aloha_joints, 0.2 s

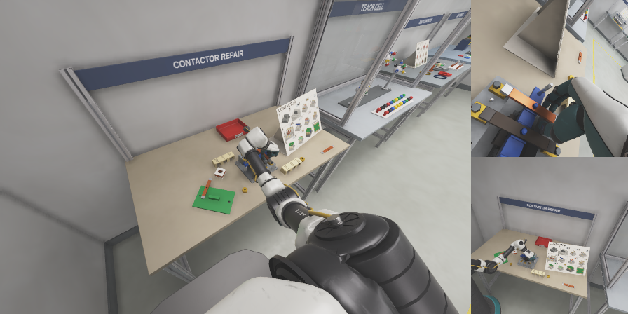R joints 28 21 67 -18 -89 79, 488 -510 82, 0 0 -100, 2 -100 0, 22, tips 15 28 124, 23 65 126, 7 65 125, -10 40 66, -21 39 59. Torso joints 455. Base. Head -32 46. Camera 61 -47 708, 59 -36 -72, -52 -85 0
[0.483, 0.371, 1.174, -0.308, -1.555, 1.376, 0.23, 0.015, 0.028, 0.124, 0.023, 0.065, 0.126, 0.007, 0.065, 0.125, -0.010, 0.040, 0.066, -0.021, 0.039, 0.059, 0.455, 0.000, 0.000, 0.000, -0.550, 0.801]

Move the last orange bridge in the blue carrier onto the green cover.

[0.483, 0.371, 1.170, -0.308, -1.552, 1.378, 0.23, 0.015, 0.028, 0.124, 0.023, 0.065, 0.126, 0.007, 0.065, 0.125, -0.010, 0.040, 0.066, -0.021, 0.039, 0.059, 0.455, 0.000, 0.000, 0.000, -0.549, 0.801]
